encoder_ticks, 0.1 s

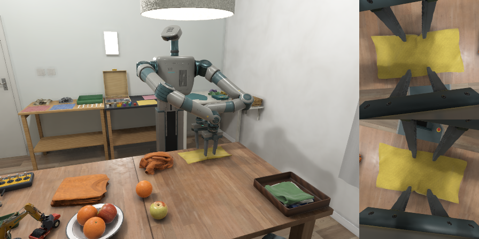R joints 80 -3 -117 75 94 -64 -107, 536 103 42, -12 -1 -99, -8 100 0, 53. L joints 58 30 -98 124 47 -88 102, 416 94 42, 12 2 -99, 8 -100 -1, 53. Torso joints 783. Base. Camera 1727 -477 712, -91 28 -32, 30 96 0
2956,2009,722,2897,3116,1317,835,53,2712,2386,928,3459,2578,1043,3213,53,783,0,0,2048

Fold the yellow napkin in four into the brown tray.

2954,2009,721,2895,3114,1319,836,53,2710,2387,927,3456,2575,1046,3213,53,783,0,0,2048
